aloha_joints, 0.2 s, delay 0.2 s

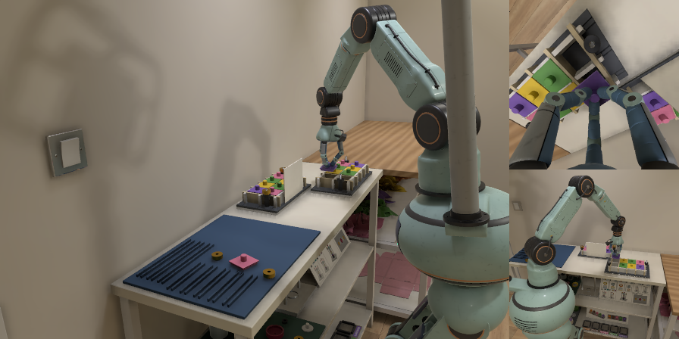R joints 39 35 97 6 42 -65, 396 -331 106, 0 -1 -100, 93 38 0, 10, tips 0 -12 146, 12 7 146, -11 7 146. Torso joints 286. Base. Camera -110 1157 537, 47 -84 -28, -88 -48 -4
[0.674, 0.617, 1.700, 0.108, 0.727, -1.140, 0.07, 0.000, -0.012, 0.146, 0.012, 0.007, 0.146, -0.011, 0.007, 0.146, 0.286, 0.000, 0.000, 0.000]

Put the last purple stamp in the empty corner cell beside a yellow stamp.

[0.672, 0.639, 1.705, 0.108, 0.697, -1.140, 0.00, 0.000, -0.002, 0.141, -0.001, -0.001, 0.138, 0.000, 0.000, 0.140, 0.286, 0.000, 0.000, 0.000]
